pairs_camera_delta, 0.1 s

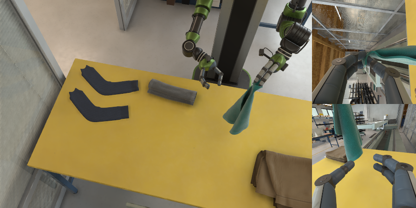R 289 -100 1508, 20 92 -33, -98 19 -6, 41, tips 0 -30 145, 12 28 146, -12 28 146. L 404 -86 1168, -68 69 -24, 10 42 90, 0, tips 0 8 146, 12 -3 147, -12 -3 147. Base. Camera 2328, -3 -47 -88

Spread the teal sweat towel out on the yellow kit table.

R: grip=+1 thumb thumb_x=+0 thumb_y=+0 thumb_z=+0 index index_x=+0 index_y=+0 index_z=+0 middle middle_x=+0 middle_y=+1 middle_z=+0 | L: position x=+0 y=+0 z=+0 thumb thumb_x=+0 thumb_y=-23 thumb_z=-12 index index_x=+0 index_y=+17 index_z=-9 middle middle_x=+0 middle_y=+18 middle_z=-9 | base forward=+0 left=+0 turn_left=+0.0
